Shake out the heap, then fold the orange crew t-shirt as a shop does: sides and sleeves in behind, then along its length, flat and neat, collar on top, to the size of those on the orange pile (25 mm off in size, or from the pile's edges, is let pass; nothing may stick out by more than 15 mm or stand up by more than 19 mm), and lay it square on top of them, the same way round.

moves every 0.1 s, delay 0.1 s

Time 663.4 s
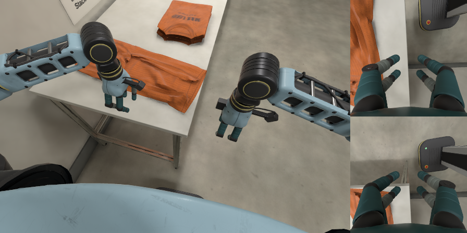C561 R542610302500600500467500406035t519474631i519526631m481526631r481474631e609568269 L460610326499600500467500406035t519525631i519475631m481474631r481525631e394560290 E512560

B501437565
B501433569
B501430572
B501429573
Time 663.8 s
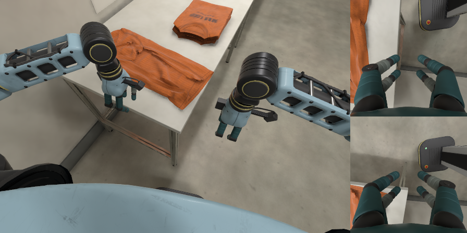C561 R542610302500600500467500406035t519474631i519526631m481526631r481474631e609568269 L460610326500600500467500406035t519525631i519475631m481474631r481525631e394560289 E512560

B501428574
B501430573
B501432570
B501436566
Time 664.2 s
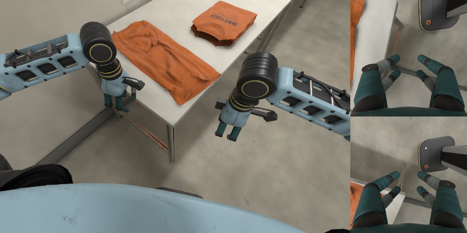C561 R541610302500600500467500406035t519474631i519526631m481526631r481474631e609568269 L459610326499600500467500406035t519525631i519475631m481474631r481525631e393560289 E512560

B501440562
B500446556
B500452549
B499460541
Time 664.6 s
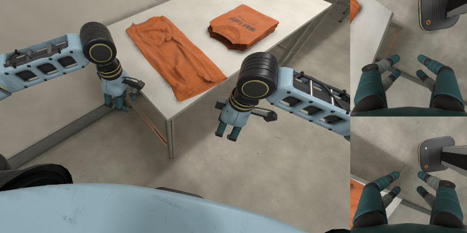C561 R541610302500600500467500406035t519474631i519526631m481526631r481474631e608568269 L459610326499600500467500406035t519525631i519475631m481474631r481525631e392560289 E512560

B499468532
B499477523
R498499499500500500500 B500486514
B501494507
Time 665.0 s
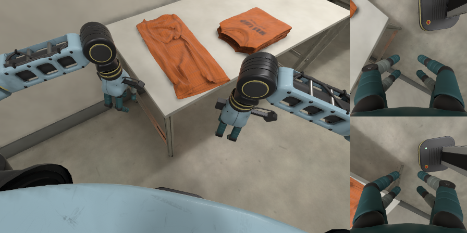C561 R541610302500600500467500406035t519474631i519526631m481526631r481474631e608568269 L459610326499600500467500406035t519525631i519475631m481474631r481525631e392560289 E512560

B503496505
B506491509
B510483515
B514475522
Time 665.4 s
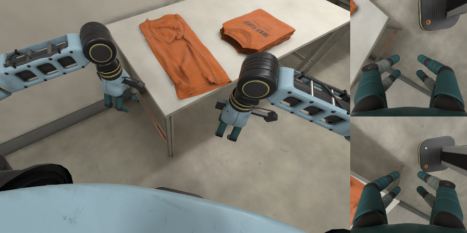C561 R542610302500600500467500406035t519474631i519526631m481526631r481474631e610568269 L460611326500600500467500406035t519525631i519475631m481474631r481525631e394560289 E512560

B518469528
B521463534
B525458539
B528454543
